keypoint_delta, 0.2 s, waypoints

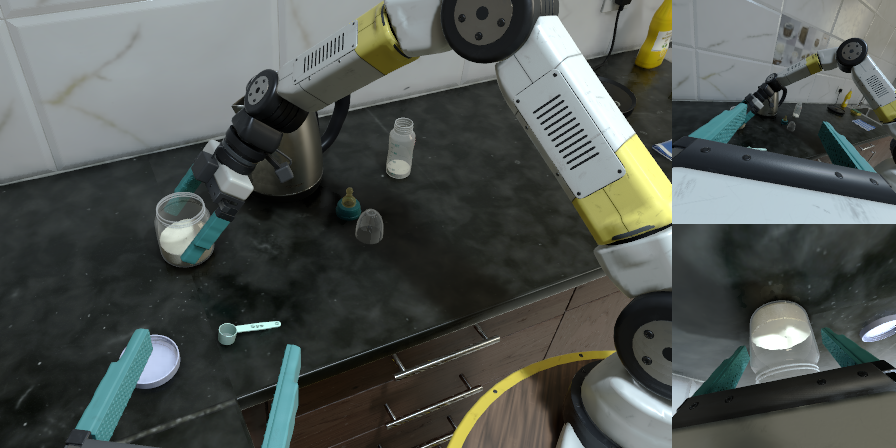R -225 664 706, -59 76 -26, 40 0 -92, 110. L -83 399 279, 12 12 99, 99 -2 -12, 110. Camera 712, 2 67 74, 100 -3 0

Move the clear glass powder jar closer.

R500500500504499493497499507 L500500500
